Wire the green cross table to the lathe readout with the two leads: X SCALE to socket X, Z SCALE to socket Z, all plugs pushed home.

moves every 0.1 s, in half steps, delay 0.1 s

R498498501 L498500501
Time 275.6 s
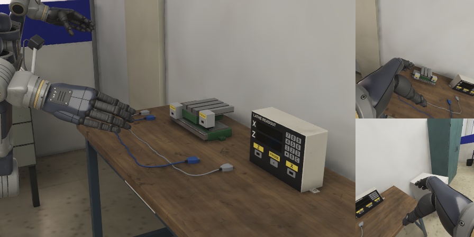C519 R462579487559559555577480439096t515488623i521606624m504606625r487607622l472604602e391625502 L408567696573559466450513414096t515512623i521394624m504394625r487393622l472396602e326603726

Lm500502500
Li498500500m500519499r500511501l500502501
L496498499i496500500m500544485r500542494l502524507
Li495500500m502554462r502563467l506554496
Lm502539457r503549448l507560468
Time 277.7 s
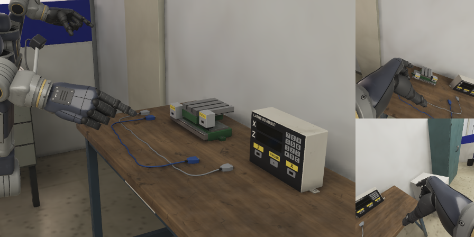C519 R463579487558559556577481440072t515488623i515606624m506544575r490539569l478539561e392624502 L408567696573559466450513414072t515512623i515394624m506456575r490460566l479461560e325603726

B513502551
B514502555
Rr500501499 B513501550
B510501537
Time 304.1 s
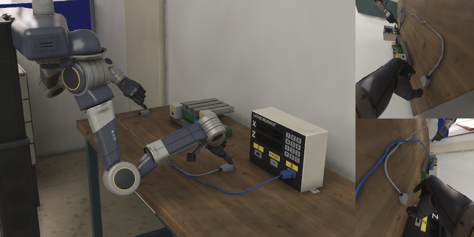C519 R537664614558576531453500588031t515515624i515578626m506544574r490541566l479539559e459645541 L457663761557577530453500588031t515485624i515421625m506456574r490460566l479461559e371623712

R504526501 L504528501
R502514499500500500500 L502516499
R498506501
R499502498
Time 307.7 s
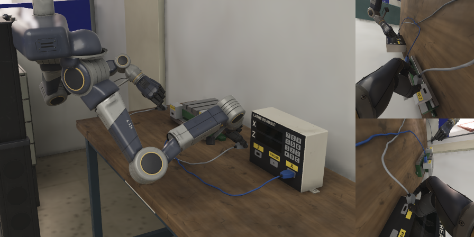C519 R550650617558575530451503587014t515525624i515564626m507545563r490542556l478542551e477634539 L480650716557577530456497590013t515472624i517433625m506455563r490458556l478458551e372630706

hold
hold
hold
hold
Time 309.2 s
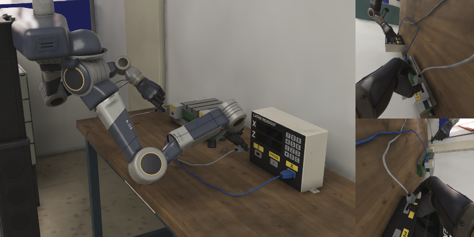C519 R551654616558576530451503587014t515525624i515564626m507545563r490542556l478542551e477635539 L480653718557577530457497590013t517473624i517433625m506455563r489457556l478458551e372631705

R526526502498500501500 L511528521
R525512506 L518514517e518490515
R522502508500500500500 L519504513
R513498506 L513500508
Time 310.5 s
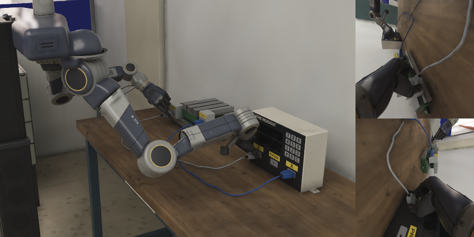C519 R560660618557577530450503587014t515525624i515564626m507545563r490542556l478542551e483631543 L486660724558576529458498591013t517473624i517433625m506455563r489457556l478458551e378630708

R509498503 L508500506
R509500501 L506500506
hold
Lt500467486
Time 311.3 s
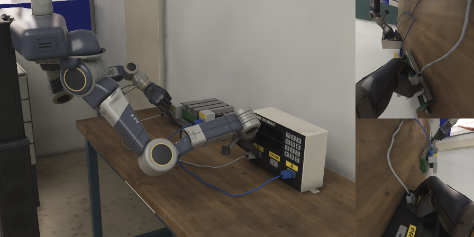C519 R561660618556577531450502586014t516525624i515565626m507545563r490542556l478542551e484631544 L487660725558576529458498591013t520472624i517433625m506455563r489457556l478458551e379629709

R516502505501500496500 L515502512
R519502506 L517502513503500497500t499468487
hold
hold
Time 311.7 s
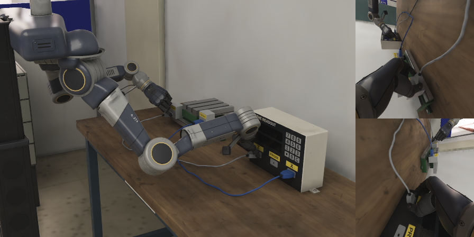C519 R561660619558576531449503586014t518526624i515565626m507545563r490542556l478542551e485630544 L488659725559575530459496591012t521472624i517433625m506455563r489457556l478458551e380629709

R518506504502500493500t499535486i507465483r499501499 L513504513505500496500t496469487
R518508504503498489500 L515506512507504496500
R516508505503498489500t501535486 L516506511507502496500
R516504503 L514504510
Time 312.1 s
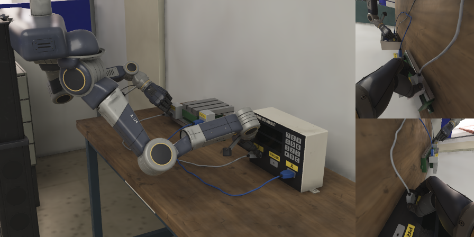C519 R562660619560573532448505585014t518526624i515565626m507545563r490543556l478542551e484631544 L488660726561574530461494592012t520472624i517433625m506455563r489457556l478458551e380629709

L514502510502500499500t499467486
R516504505 L514502510502500499500
hold
hold
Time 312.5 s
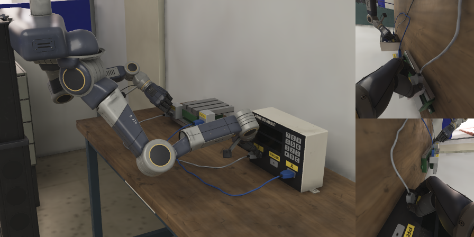C519 R562660619561572533448505585014t519526624i515564626m507545563r489543556l478542551e483631544 L488660726561573530462493592012t521472624i517433625m506455563r489457556l478458551e381629709

R509504501e503496495 L508502506
R504502499 L503500503
R499500498 L500500500
R495498497 L497498497
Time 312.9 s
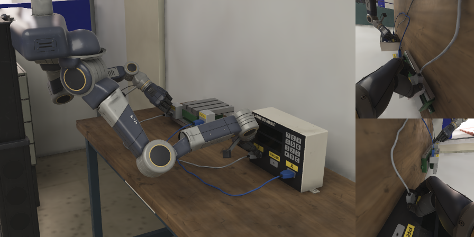C519 R562660619562571533448505585014t518526624i515564626m507545563r489543556l478542551e483631543 L488660726561573531462493592012t520472624i517433625m506455563r489457556l478458551e380630709

R495498497 L497498497
hold
R499498498 L500498500
R502498499 L503498501
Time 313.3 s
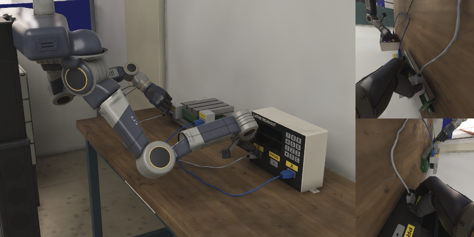C519 R562660619562571533448506585014t518525624i515564626m507545563r489543556l478542551e482632543 L488660726561573531462493592013t520472624i516433625m506455563r489457556l478458551e379630708

hold
hold
Rt500519495i503481494 Lt499483495i502518495
Rt499500500i500499500 Lt501500500i500501500
Rt500499500i500501500 Lt500501500i500499500
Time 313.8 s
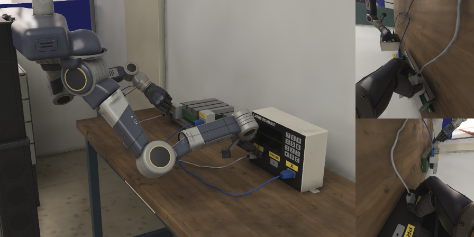C519 R562660619562571533448505585014t518525624i515565626m507545563r489543556l478542551e482632543 L488660726561573531462493592013t520472624i516433625m506455563r489457556l478458551e379630708

Rt500498500i500502500 Lt500502500i500498500
Rt500497500i500503500 Lt499503500i500497500
Rt499493499i500507499m500499503r500499502l500499501 Lt498509500i500492500m500501503r500501502l500501501
Rt498491499i500512499m500499507r501497503l501497503 Lt496511500i499490500m500501506r500502504l501503503
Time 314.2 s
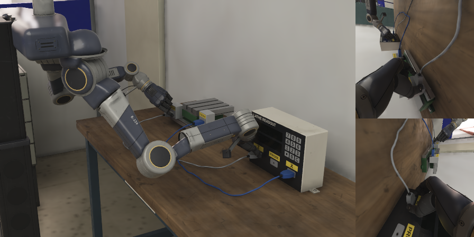C519 R562660619562571533448506585019t518522625i515568626m507545563r489543556l478542551e482632543 L489660726561572531461493592018t520475624i516430626m506455563r489457556l478458551e379630708

Rt498494500i500509500m500498507r500498506l500499504 Lt496508500i499494500m500500506r500501503l500501504
Rt498497500m500500506r500499504l501499503 Lm500500506r500501506l501501503
Rm500500505l500501504 Lm500500506l501501505
R495494497t499500500r500500502 L494494496t499500500r500501505
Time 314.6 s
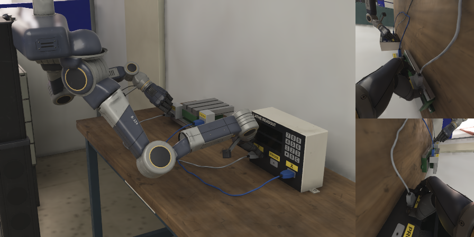C519 R562660619562571533448506585032t516514624i515579626m507543570r490540561l478540555e482632543 L488660726561572531461493592031t516485624i515421626m506456570r490459561l478460555e379630708

R487484494r500500502l500500503 L487482494r500500502l500500503
R472466486r500500502 L474464485r500500502e478492503
R456444477t500501500r500500502 L458444476l500500501e465492501
R444434470r500500502l501500501 L444436470e458496495
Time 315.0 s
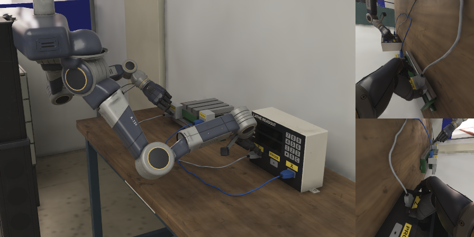C519 R560656618562571533448506585032t515514624i515579626m507543574r490540563l478540558e480632541 L486656725561572531461493592032t515486624i515421626m506456574r490460565l478461559e376630708

R437436468r500500502 L436436467e457498491
R441446469l501499501 L441446469e461498490
R451460474 L451460474
R462474481 L464474480
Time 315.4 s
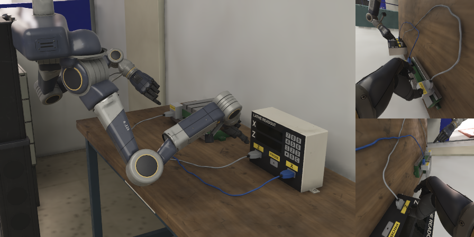C519 R547643611562571533448506585031t515515624i515579626m507543574r490540566l479539560e474635535 L473642718562572532461493592032t515485624i515421626m506456574r490460566l478461559e367629706

R475484487 L477484487
R487490494 L487490492
R495496497
hold
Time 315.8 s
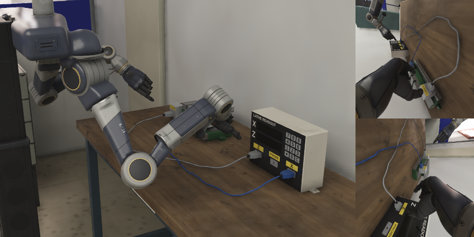C519 R541639608562571533448506585031t515515624i515579626m507543574r490540566l479539560e471636534 L468638715561572531461493592032t515485624i515421626m506456574r490460566l478461559e363630704

hold
hold
hold
hold
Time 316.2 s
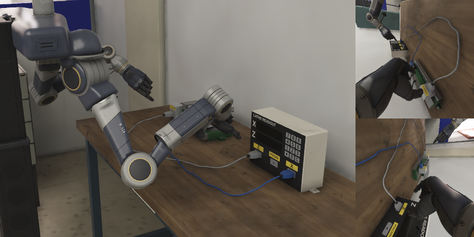C519 R541639608562571533448506585031t515515624i515579626m507543574r490540566l479539560e471636534 L468638715561572531461493592032t515485624i515421626m506456574r490460566l478461559e363630704

L497500499
hold
hold
hold
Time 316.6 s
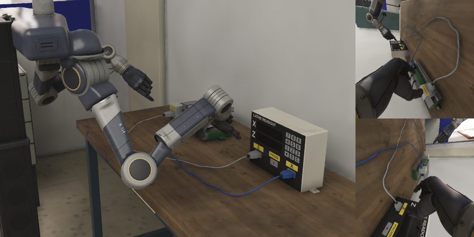C519 R541639608562571533448506585031t515515624i515579626m507543574r490540566l479539560e471636534 L468638715561572531461493592032t515485624i515421626m506456574r490460566l478461559e363630704

done
